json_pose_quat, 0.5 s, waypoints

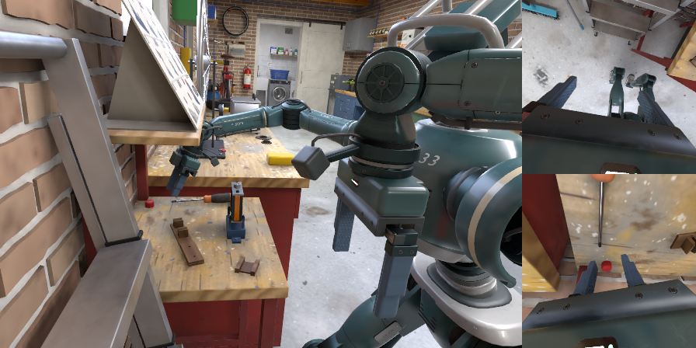R 611 -414 55, 41 11 -90, -37 93 -6, 44. L 320 266 227, 0 0 -100, 0 -100 0, 110. Base. Camera 493 573 444, -15 -94 -32, -99 13 6
{"right": {"position": [0.611, -0.414, 0.055], "rotation": [0.218, -0.191, 0.957, 0.014], "gripper": 0.044}, "left": {"position": [0.320, 0.266, 0.227], "rotation": [0.000, -1.000, 0.000, 0.000], "gripper": 0.110}, "base": [0.000, 0.000, 0.000]}

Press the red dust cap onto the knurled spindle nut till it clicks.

{"right": {"position": [0.679, -0.408, 0.045], "rotation": [0.214, -0.129, 0.968, 0.029]}}
